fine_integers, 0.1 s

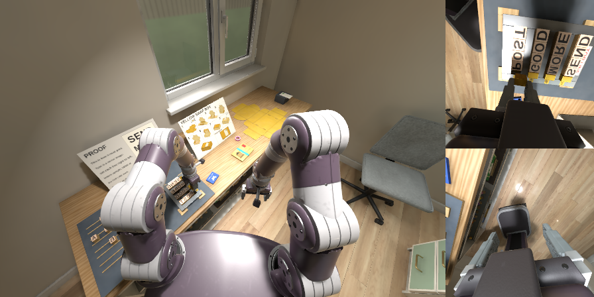R 330 -118 179, 0 0 -100, 0 -100 0, 94. L 412 200 90, -1 0 -100, 69 72 -1, 24. Base. Camera 22 6 849, 67 5 -74, 8 -100 0
32993,-11765,17889,31404,2,-34,9400,41212,19961,8962,-11676,-29047,20,2413,0,0,0

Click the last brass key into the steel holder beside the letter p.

32944,-11752,17907,31411,0,-17,9400,40548,19110,7787,-10653,-29431,31,1213,-8,0,-2
